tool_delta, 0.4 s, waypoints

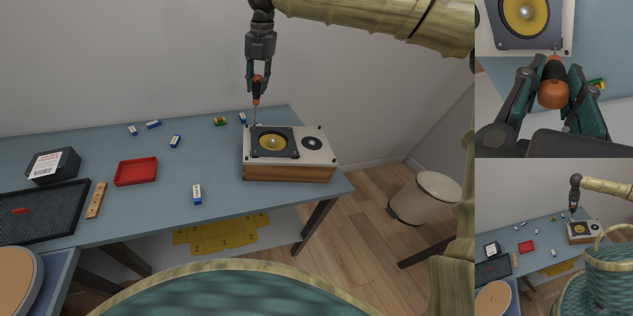R 66 276 603, 0 100 0, -94 0 33, 30. Base. Head 3 46. Camera 569, 0 72 70, 100 0 0

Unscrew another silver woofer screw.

R500500498500501436491 B500500500
